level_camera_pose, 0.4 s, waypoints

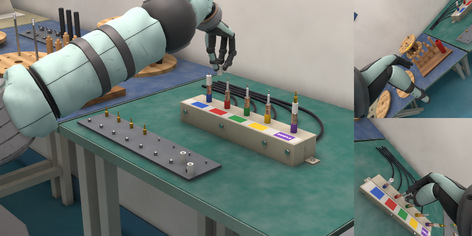R 86 385 1245, -1 100 -1, 75 1 66, 4, tips 13 30 104, 20 46 106, 5 47 105. L -519 254 1428, 0 100 0, -75 0 -66, 81, tips 13 10 103, 18 -89 104, 3 -90 105. Base. Camera 544, -1 38 93, 100 2 0
R522596561499600499575501566004t500500500i500500500m500500500 L370564607500600500425500434081t500500500i500500500m500500500 B500500500

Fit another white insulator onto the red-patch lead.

R526597565500600500575500566000t500507498i499496499m500496498 L370563607500600500425500434081
